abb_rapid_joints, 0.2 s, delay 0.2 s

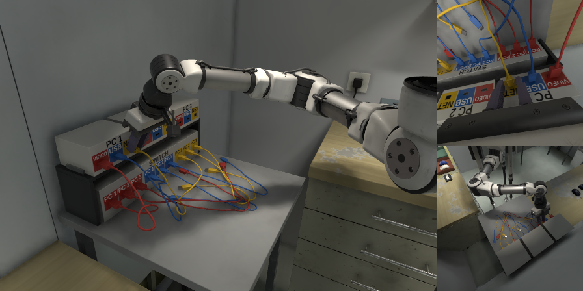R joints 41 90 -81 104 69 -80 52, 834 113 180, 48 10 -87, -19 98 1, 25. Torso joints 631. Base. Camera 250 507 502, 56 -71 -43, -77 -63 3
MoveAbsJ [41.0,90.0,-80.7,103.9,69.4,-80.5,52.2], vmax, fine, tool0;
g_MoveTo 24.7;
Set_torso [631.4];
Set_base [0.0,0.0,0.0];

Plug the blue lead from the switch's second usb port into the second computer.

MoveAbsJ [51.0,90.6,-76.5,115.5,74.6,-82.0,48.4], vmax, fine, tool0;
g_MoveTo 27.7;
Set_base [-0.1,0.0,0.0];
